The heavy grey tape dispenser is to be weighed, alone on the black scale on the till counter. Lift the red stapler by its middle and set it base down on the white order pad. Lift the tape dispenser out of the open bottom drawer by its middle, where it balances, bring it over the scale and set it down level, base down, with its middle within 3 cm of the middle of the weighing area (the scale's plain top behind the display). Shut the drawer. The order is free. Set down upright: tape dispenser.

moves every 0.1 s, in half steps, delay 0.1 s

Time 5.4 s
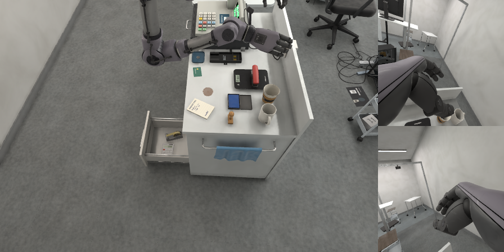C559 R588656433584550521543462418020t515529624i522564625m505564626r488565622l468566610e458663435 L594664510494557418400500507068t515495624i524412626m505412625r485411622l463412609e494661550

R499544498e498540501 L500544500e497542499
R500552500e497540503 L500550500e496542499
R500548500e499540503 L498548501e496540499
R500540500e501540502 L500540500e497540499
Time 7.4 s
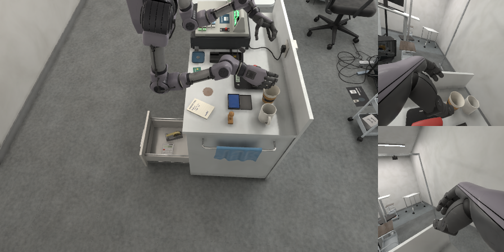C559 R588703433584551521543462418020t515529624i522564625m505564626r488565622l468566610e457708435 L594710510494557418400500507068t515495624i524412626m505412625r485411622l463412609e494706550

R500540500e501540502 L500542500e500540500
R500538500e501540502 L500538500e500540500
R500540500e501540502 L500538500e500540500
R500542500e501540502 L500542500e498540501
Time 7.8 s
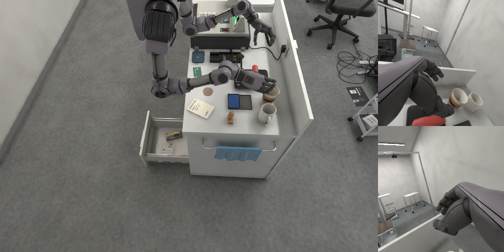C559 R588712433584551521543462418020t515529624i522564625m505564626r488565622l468566610e457717435 L594719510494557418400500507068t515495624i524412626m505412625r485411622l463412609e494715550

R500540500e501540502 L500540500e500540500
R500538500e501540502 L500538500e500540500
R500540500e501540502 L500540500e500540500
R500540500e501540502 L500540500e500542500
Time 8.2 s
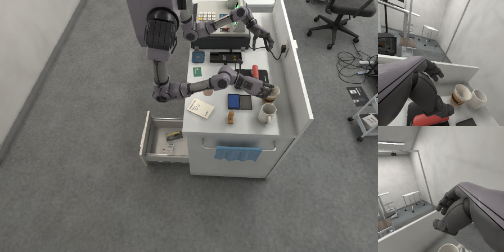C559 R588721433584550521543462418020t515529624i522564625m505564626r488565622l468566610e457726435 L594728510494557418400500507068t515495624i524412626m505412625r485411622l463412609e494724550

R500540500e501540502 L500540500e500540500
R500540500e500540500 L500540500e500540500
R500540500e500540500 L500540500e500540500
R500538500e500540500 L500538500e500540500
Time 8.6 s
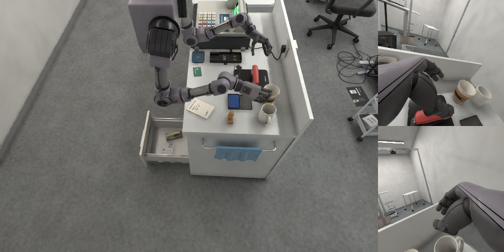C559 R588730433584550521543462418020t515529624i522564625m505564626r488565622l468566610e457735435 L594737510494557418400500507068t515495624i524412626m505412625r485411622l463412609e494733550

R500540500e501540502 L500540500e500540500
R500538500e501540502 L500538500e500540500
R500534500e502540499 L500534500e500540500
R500526500e504538501 L500526500e502536499
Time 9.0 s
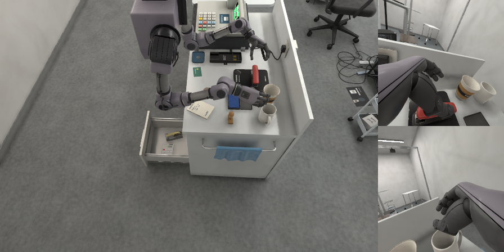C559 R588738433584551521543462418020t515529624i522564625m505564626r488565622l468566610e457744435 L594745510494557418400500507068t515495624i524412626m505412625r485411622l463412609e494742550

R502518499e503526501 L500518500e502526499
R500510500e502514499 L500510500e500514500
L500506500
hold
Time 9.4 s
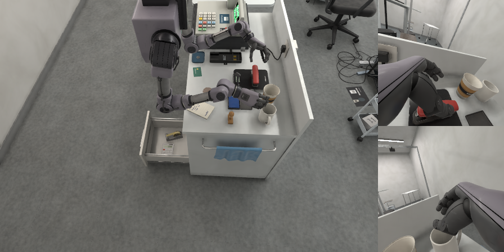C559 R588742433584550521543462418020t515529624i522564625m505564626r488565622l468566610e458750435 L594749510494557418400500507068t515495624i524412626m505412625r485411622l463412609e494748550

hold
hold
L501520496500498500500t500497500m500501500r500501500l500501500
L499542490t500492500i500503500m500502500r500503500l500502500
L497554484500498500500t500498500i500502500m500503500
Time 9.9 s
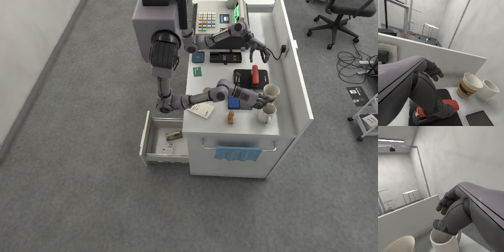C559 R588742433584550521543462418020t515529624i522564625m505564626r488565622l468566610e458750435 L594750509495557418400500507068t515495624i524412626m505412625r485411622l463412609e494748549

L498558482t500493500i500503500r500504500l501503500
L499556484500498500500t501482498i499509499m500506499
L497550486t500498500i500502500m500503500
L498542488t500503500i500501500m500500501r500503500l500502500
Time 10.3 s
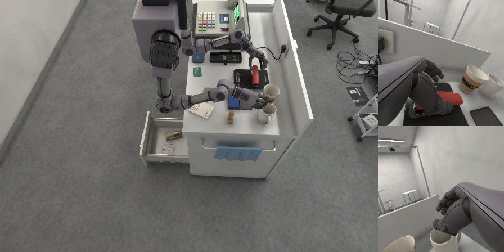C559 R588742433584551521543462418020t515529624i522564625m505564626r488565622l468566610e458750435 L594763506495557418400500506053t515484624i524417625m505416625r486416622l464416610e491749544

L501532489t499508501i500499500m500501501
L500518494m500502500
hold
hold
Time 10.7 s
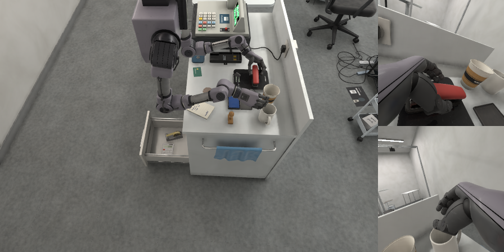C559 R588742433584551521543462418020t515529624i522564625m505564626r488565622l468566610e458750435 L594770503496557418400500505054t515487624i524419625m505418626r486418622l465418610e490749542

hold
Lt500499500i500502500m500502500r500502500l500501500
Lt500495500i500505500m500505500r500505500l501504500
Lm500505500
Lt500496500i500505500m500505500r500505500l501504500
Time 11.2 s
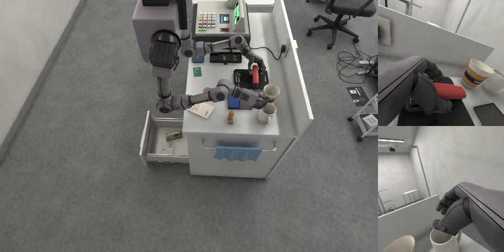C559 R588742433584551521543462418020t515529624i522564625m505564626r488565622l468566610e458750435 L593770504496557418400500505048t515485625i523422625m505422625r486422622l465421610e490749542

Lt500496500i500505500m500505500r500505500l501504500
Lt500496500i500505500m500505500r500505500l501504500
Lt500496500i500505500m500505500r500505500l501504500
Lt500495500i500504500m500505500r500505500l501504500
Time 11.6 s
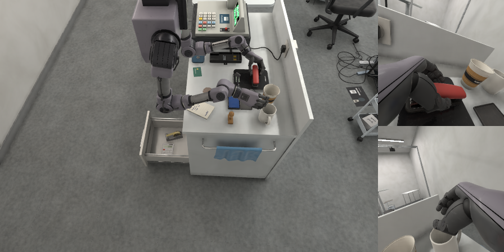C559 R588742433584551521543462418020t515529624i522564625m505564626r488565622l468566610e458750435 L593770504496557418400500505038t515481625i523428625m505428625r487428622l466426610e490749542

Lt500501500i500504500m500505500r500505500l501504500
Li500504500m500505500r500505500l501505500
L502500499i500505500m500505500r500505500l501505500
Li500499500m500505500r500505500l501505500
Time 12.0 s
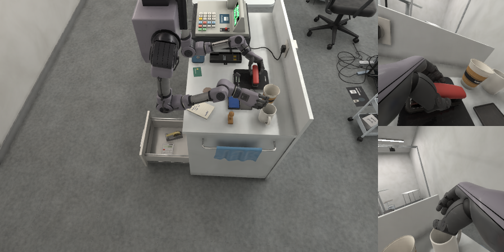C559 R588742433584551521543462418020t515529624i522564625m505564626r488565622l468566610e457750435 L594770504496557418400500505033t515481625i522432625m505434626r488434622l467431610e490749542

Lt500497500i500501500m500501500r500505500l501506500
Lt501491499i500503499m500500499l501505500
Lt501489498i500505499m500501499
Lt501491498m500502499
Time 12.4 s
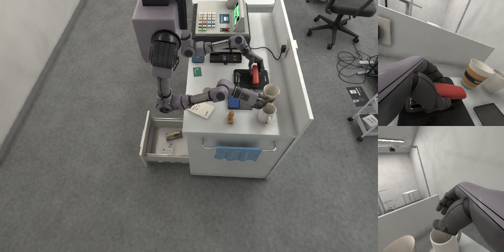C559 R588742433584551521543462418020t515529624i522564625m505564626r488565622l468566610e458750435 L594770504496557418400500505031t515480625i522433625m505435625r488440622l469438610e490749542

L500496500t500491498i500505499m500503499
L500482500t501490499i500506499
L500462500m500504499
L502440499t502488498i499507498r500502499
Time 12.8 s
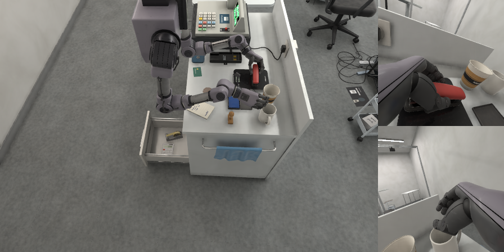C559 R588742433584551521543462418020t515529624i522564625m505564626r488565622l468566610e458750435 L593767503496557418400500505030t514479624i522433626m505435625r488439622l469439610e490749542

R502500499 L503424501t502487497m500504498
L501416502t502485497i499508498m500505498
L500420500
L499434498
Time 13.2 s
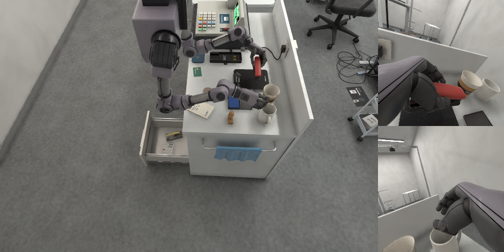C559 R588742433584551521543462418020t515529624i522564625m505564626r488565622l468566610e458750435 L593751504496557418400500505029t514479624i522433625m505436625r488440621l469439610e492748541

L500454500
L500472500
hold
hold
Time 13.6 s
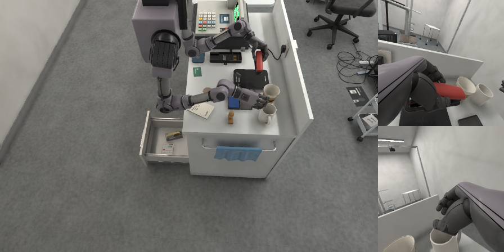C559 R588742433584551521543462418020t515529624i522564625m505564626r488565622l468566610e458750435 L593742504496557418400500505029t514479624i522433625m505436625r488440621l469439610e496748540

hold
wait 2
B497497499
B491492498
B484487496
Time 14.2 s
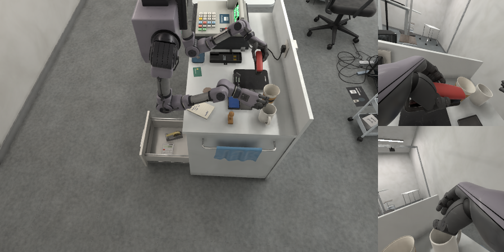C559 R587742432584550521543462418020t515529624i522564625m505564626r488565622l468566610e457750434 L593742503496557418400500505029t514479624i522433625m505436625r488440621l469439610e495748540

B477482494
B471477493
B466473492
L499500498 B461469491
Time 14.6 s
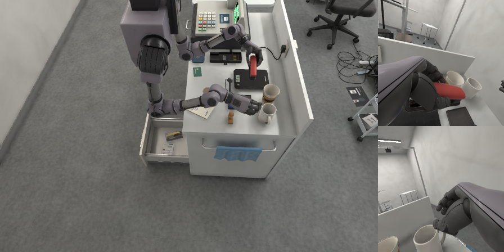C559 R577742424584550520542462417020t515529624i522564625m505564626r488565622l468566610e446750428 L583742494494557418400500507029t514479624i522433625m505436625r488440621l469439610e486748532

Lt503485497m500504499r500501500 B456465489
B452463488
B450461488
B448459487
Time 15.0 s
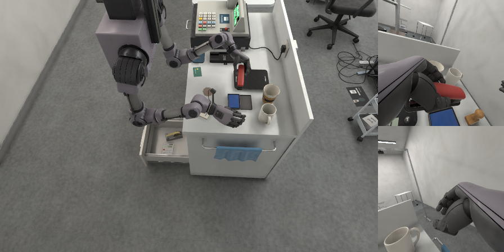C559 R554742406585551517539462416020t515529624i522564625m505564626r488565622l468566610e425750415 L563742476492557418401500510029t515479624i522433626m505436626r488440622l469439610e468748518

B447458487
B445457487
B446458487
B447459487
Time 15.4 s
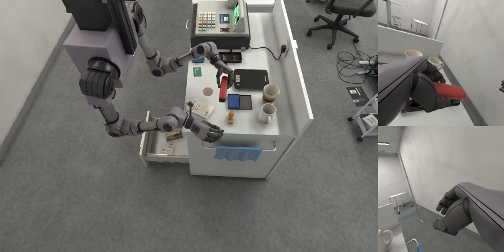C559 R522742383585551513535462414020t515529624i522564625m505564626r488565622l468566610e397750400 L534742453488557419401500515029t515479624i522433626m505436626r488440622l469439610e444748501

B449460487
B452462488
B455465489
B459468490
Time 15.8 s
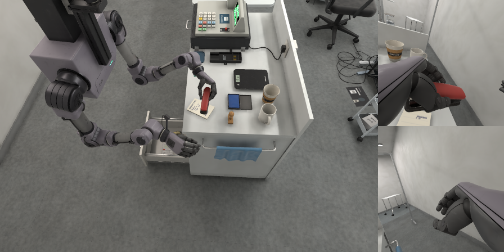C559 R495742365586551510532462413020t515529624i522564625m505564626r488565622l468566610e369750386 L510742434485557419402500518029t515479624i522433626m505436626r488440622l469439610e420748486

B464472491
B470476493
B475480494
B481485495
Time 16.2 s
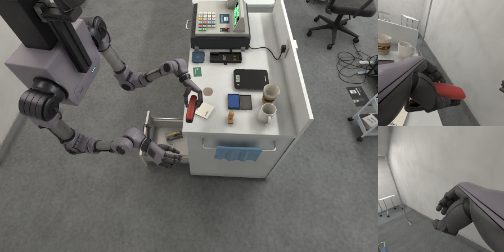C559 R475742354586551507530462412020t515529624i522564625m505564626r488565622l468566610e349750377 L492742423483557420402500521029t515479624i522433626m505436626r488440622l469439610e403748475

B487490497
B494495499
hold
hold
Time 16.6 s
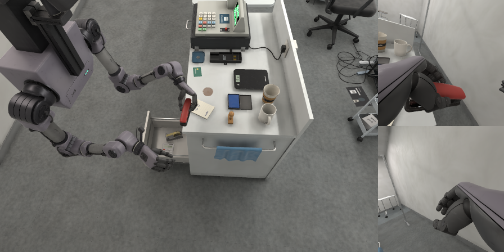C559 R469742350586551507529462412020t515529624i522564625m505564626r488565622l468566610e341750374 L486742419482557420402500522029t515479624i522433626m505436626r488440622l469439610e397748471

hold
hold
hold
hold
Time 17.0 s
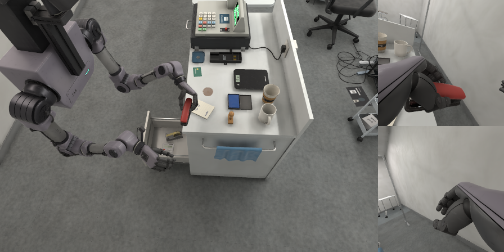C559 R470742351586551507529462412020t515529624i522564625m505564626r488565622l468566610e342750374 L487742419482557420402500522029t515479624i522433626m505436626r488440622l469439610e397748472

L506504506501494502500
L513510515501484504500
L520514521502476506500
L525518525500472506500
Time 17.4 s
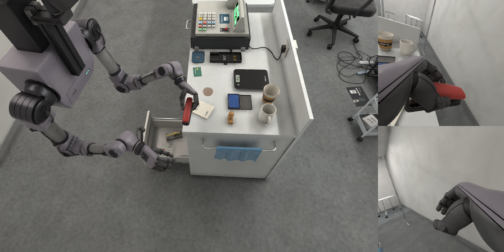C559 R470742351586551507529462412020t515529624i522564625m505564626r488565622l468566610e342750374 L489744421488558419401498514029t515479624i522433626m505436626r488440622l469439610e396748471

L528520528501468508500
L527522531503466508500
L526520534502464506500
L524518534502464506500
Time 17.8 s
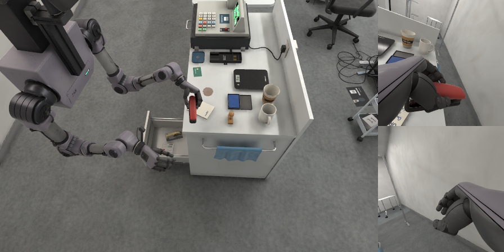C559 R470742351586551507529462412020t515529624i522564625m505564626r488565622l468566610e342750374 L496748428504558419401492490029t515479624i522433626m505436626r488440622l469439610e393748470

L523516537503464503500
L521514539503464501500
L518512542502464499500
L516510541501464497500
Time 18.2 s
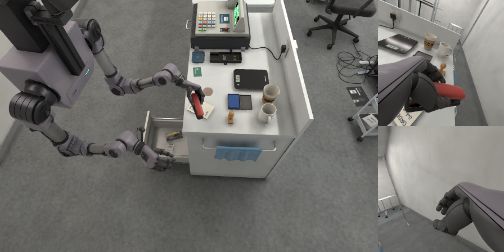C559 R470742351586551507529462412020t515529624i522564625m505564626r488565622l468566610e342750374 L501752436524559423407490464029t515479624i522433626m505436626r488440622l469439610e389749467

L512506542503464495500
L509502541504464492500
L507504540503464491500
L506514536503468489500
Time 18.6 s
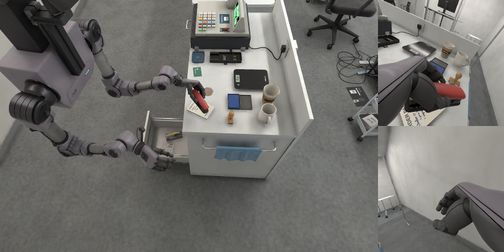C559 R470742351586551507529462412020t515529624i522564625m505564626r488565622l468566610e342750374 L505753446546559434420495440029t515479624i522433626m505436626r488440622l469439610e385749464

L502544525503478491500
L500570513503488495500
L499570504
L500552500
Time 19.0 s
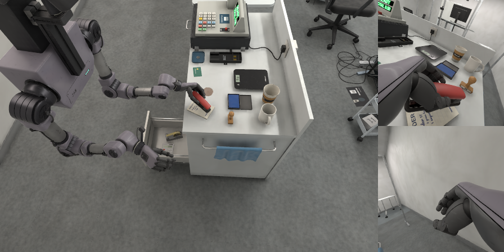C559 R470742351586551507529462412020t515529624i522564625m505564626r488565622l468566610e342750374 L505764451557558442429500430029t515479624i522433626m505436626r488440622l469439610e380749464

L500536500
L500528500
L500514500
L501504502
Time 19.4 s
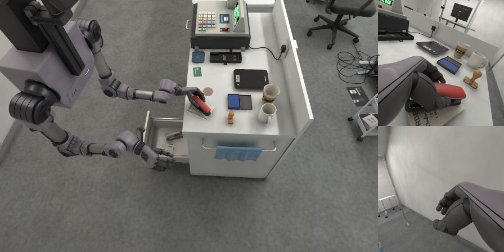C559 R470742351586551507529462412020t515529624i522564625m505564626r488565622l468566610e342750374 L505772451558557442429500430029t515479624i522433626m505436626r488440622l469439610e379750466

hold
Lt501486497i499509497m500504498
L500502500t501490498i500507498m500503498
Lt500496500i500502500m500501500
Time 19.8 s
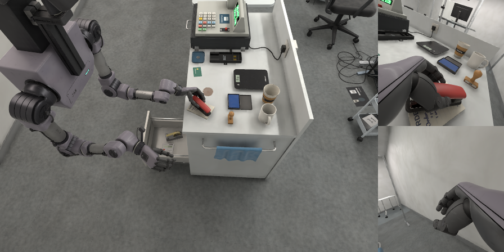C559 R470742350586551507529462412020t515529624i522564625m505564626r488565622l468566610e342750374 L505772451558557442429500430029t515479624i522433625m505436625r488440622l469439610e379750466

Lt501500500i500499500m500499500r500499500
Lt500501500i500499500l500499500
Li500499500m500499500r500498500l500498500
Li500499500m500498500r500498500
Lt500502500i500497500m500496500r500496500l499496500
Lt500506500i501493500m500491500r499492500l498492500
Lt500508500i501491500m500488500r499489500l497485500
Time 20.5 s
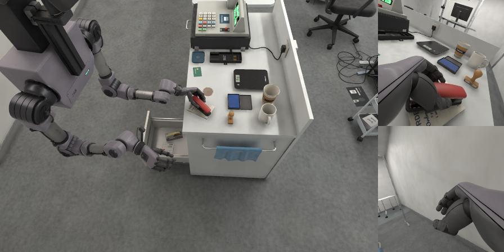C559 R470742351586551507529462412020t515529624i522564625m505564626r488565622l468566610e342750374 L505772451558557442429500430036t516482625i523430626m505432625r488436622l468436609e379750466

Lt500509500i501490500m500487500r499488500l496483500
Lt500507500i501491500m500490500r499487500l497486500
Lt500503500m500494500r499489500
hold
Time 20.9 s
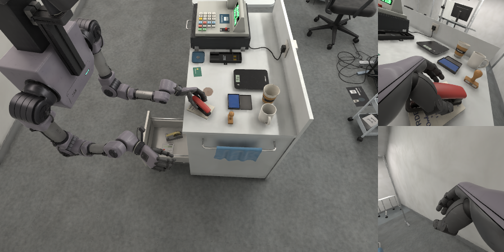C559 R470742351586551507529462412020t515529624i522564625m505564626r488565622l468566610e342750374 L505772451558557442429500430059t515492625i524417626m505417625r486420622l464416610e379750466

Lt500499500
R498502501 L498496501
R488514502504500501500 L495478504
R474530504511502503500 L491458509
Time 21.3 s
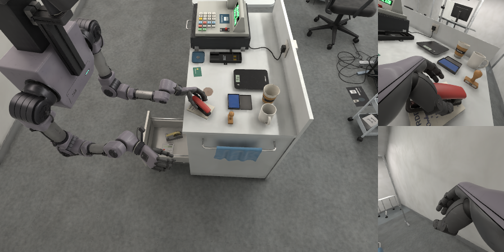C559 R469742351586550507529463412020t515529624i522564625m505564626r488565622l468566610e341750374 L505771451558557442429500430060t515491625i524416626m505416625r486416622l464415610e379750466

R460544507516504503500 L484436516
R452552508518504504500 L480420521500498500500t500501500i500499500m500499500r500499500l500499500
R456546506516502505500 L471432533499492504500
R468534504511502503500 L463458542499486509500t500502500i500498500m500498500r500498500l500498500
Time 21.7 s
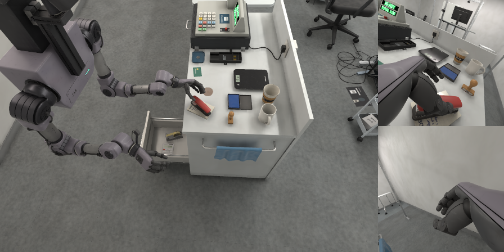C559 R460752352585552511528474407020t515529624i522564625m505564626r488565622l468566610e333748375 L501757455559557443430500428061t515491625i524416626m505415625r486415622l464414610e377750466

R482518504507502502500 L456488552497478509500t500502500i500497500m500497500r500497500
L453510560497470511500i500498500l500499500
R500500500 L447516564497466511500t500503500i500497500m500497500r500497500l500498499
L447514562499464509500
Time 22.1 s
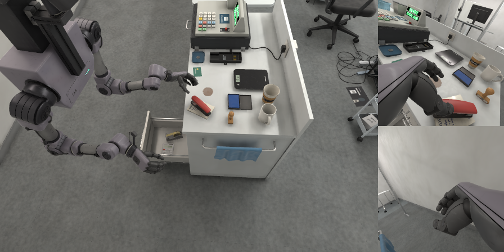C559 R457755353584552513527479406020t515529624i522564625m505564626r488565622l468566610e328747375 L493755466562561451442494419065t515493625i524413626m505413625r486413622l463412610e371750470

L447510562500464506500t500504500i500496500m500496500r500496500l499497499
L445504563501462504500i500498500m500498500r500498500
L443500563501464502500t500504500i500496500m500496500r500496500l499494498
L444496559502464499500i500498500
